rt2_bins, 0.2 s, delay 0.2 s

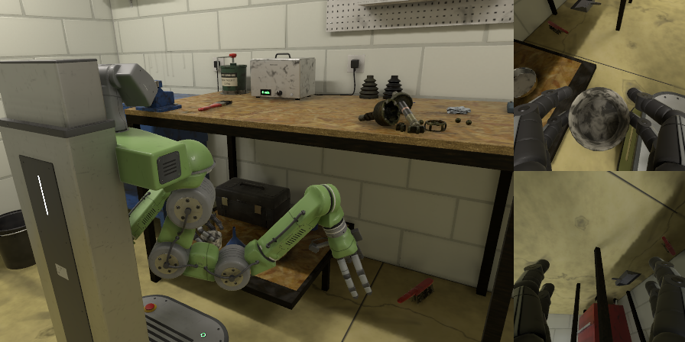R 322 -566 337, 23 -35 -91, 90 42 7, 126, tips 18 -74 147, 18 74 147, -18 74 147, -18 -74 147. L 367 -10 280, 24 -67 -71, -94 -33 0, 72, tips 18 44 147, 18 -44 147, -18 -44 147, -18 44 147. Camera -532 -799 942, 79 52 -33, 54 -84 -3

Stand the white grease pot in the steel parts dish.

0 128 128 117 128 128 128 0 128 128 128 128 128 128 128 128 128 128 128 128 128 128 116 128 128 128 109 128 128 128 128 128 128 128 128 128 128 128 128
